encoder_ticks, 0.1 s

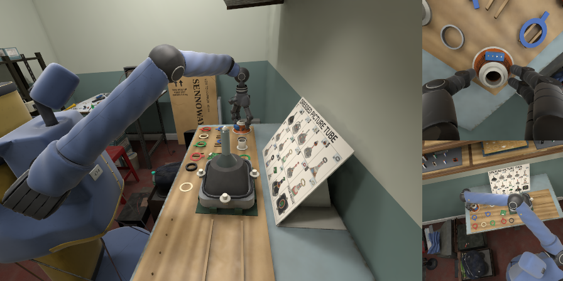R joints 128 -13 -130 60 -66 55 54, 869 210 58, 0 0 -100, -30 95 0, 70, tips 0 -47 176, 15 45 178, -15 45 178. Torso joints 330. Base. Camera 546 -787 522, 12 87 -48, 98 -18 -8
3501,1903,574,2733,1293,2671,2658,70,0,-47,176,15,45,178,-15,45,178,330,0,0,2048

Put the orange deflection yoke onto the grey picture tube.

3501,1903,574,2733,1293,2671,2658,61,0,-42,176,15,40,178,-15,40,178,330,0,0,2048
